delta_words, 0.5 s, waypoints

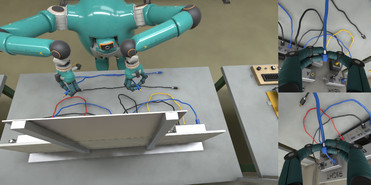R -318 706 342, -15 94 -29, 84 -4 -54, 8, tips 0 -15 130, 12 9 130, -12 13 132. L 14 720 383, 16 96 -23, 84 -2 54, 8, tips 0 14 130, 12 -10 130, -12 -12 131. Base. Camera 931, 3 90 44, 100 -3 0

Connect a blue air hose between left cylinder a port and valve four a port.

R right 95 down 24 near 60 ccw 19 tipright 1 close 8t500520486i500486491m500481488 L left 31 up 28 near 50 tipaway 1 cw 19 tipleft 1 close 8t500486490i500510494m500514493 B500500500
